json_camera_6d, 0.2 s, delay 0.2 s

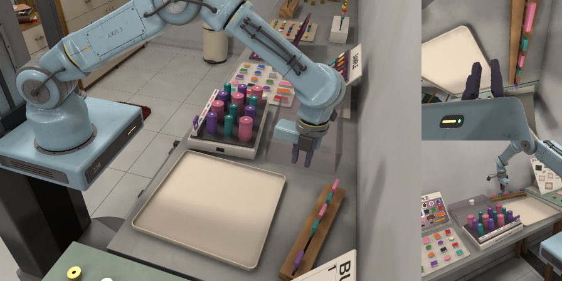R 221 48 781, 2 80 60, 87 28 -41, 19. Camera 633, 0 -79 -61
{"arm": {"position": [0.221, 0.048, 0.781], "rotation": [0.494, -0.527, 0.692, 0.869, 0.281, -0.406], "gripper": 0.019}}

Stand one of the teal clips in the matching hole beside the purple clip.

{"arm": {"position": [0.278, 0.101, 0.763], "rotation": [0.542, -0.509, 0.669, 0.840, 0.300, -0.452], "gripper": 0.019}}
